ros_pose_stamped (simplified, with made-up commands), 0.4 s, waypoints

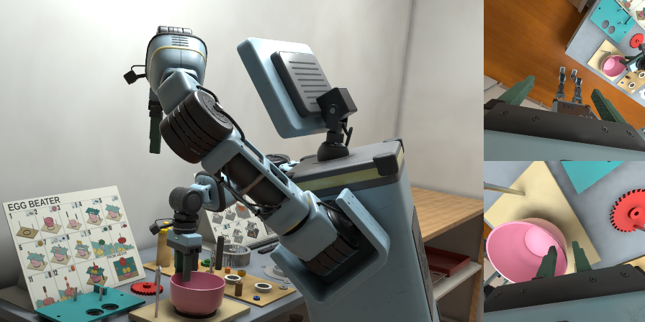R 475 -224 916, -6 5 -100, 77 -64 -8, 31. L 406 161 1332, 0 0 -100, 0 -100 0, 110. Base. Camera -104 1510 1544, 24 -96 -16, -96 -26 9
right_pose: {position: {x: 0.4753, y: -0.2241, z: 0.9163}, orientation: {x: -0.905, y: -0.423, z: 0.015, w: 0.037}}
right_gripper: {position: 0.0307}
left_pose: {position: {x: 0.4064, y: 0.1607, z: 1.3321}, orientation: {x: 1.000, y: 0.000, z: 0.000, w: 0.000}}
left_gripper: {position: 0.1100}
base: {forward: 0.0000, left: 0.0000, turn_left: 0.000}

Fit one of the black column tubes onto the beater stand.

right_pose: {position: {x: 0.4854, y: -0.2741, z: 0.9585}, orientation: {x: -0.940, y: -0.339, z: 0.007, w: 0.029}}
right_gripper: {position: 0.0337}
left_pose: {position: {x: 0.4059, y: 0.1606, z: 1.3323}, orientation: {x: 1.000, y: 0.000, z: 0.000, w: 0.000}}
base: {forward: 0.0000, left: 0.0002, turn_left: 0.000}
